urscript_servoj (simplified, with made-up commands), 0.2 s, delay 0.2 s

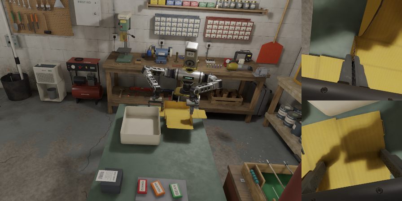R joints 114 48 -123 94 -81 64 -148, 520 -260 876, 22 4 -98, 18 -98 0, 109. L joints 105 14 -103 64 -81 84 -121, 571 79 937, 16 4 -99, 17 -99 -1, 3. Torso joints 320. Base. Camera 2134 27 1926, -85 -18 -50, -23 97 5
right: servoj([1.9874, 0.8324, -2.1454, 1.6367, -1.4203, 1.1130, -2.5915])
right: rq_move(1)
left: servoj([1.8360, 0.2398, -1.8030, 1.1239, -1.4135, 1.4589, -2.1165])
left: rq_move(248)
set_torso([0.320])
set_base([0.000, 0.000, 0.0000])

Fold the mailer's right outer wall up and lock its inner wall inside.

right: servoj([1.9585, 0.8221, -2.1605, 1.6266, -1.4332, 1.0886, -2.5673])
right: rq_move(0)
left: servoj([1.8949, 0.3363, -1.8365, 1.4623, -1.5296, 1.3649, -1.8731])
left: rq_move(243)
set_torso([0.319])
set_base([0.000, 0.000, -0.0001])
